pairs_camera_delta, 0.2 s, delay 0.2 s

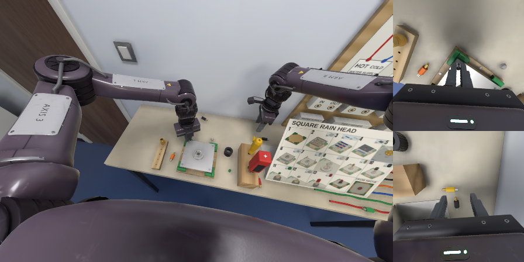R 320 -29 676, 0 59 81, 21 -79 57, 50. L -42 39 670, 0 58 81, 94 -27 19, 8. Base. Camera 632, 0 -58 -81

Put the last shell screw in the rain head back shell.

R: position x=+0 y=+0 z=+0 | L: position x=-1 y=+1 z=+0 rotation rx=+0.0 ry=+0.1 rz=+0.0 grip=-8 | base forward=+0 left=+0 turn_left=+0.0
